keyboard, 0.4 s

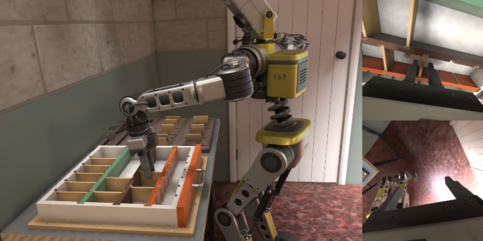R 354 245 1717, 0 100 0, 58 0 82, 110. L -122 413 841, 13 99 -2, 16 0 99, 26. Base. Camera 455, -2 30 95, 100 6 0

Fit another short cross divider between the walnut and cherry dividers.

L> d3 r32 w49 j1
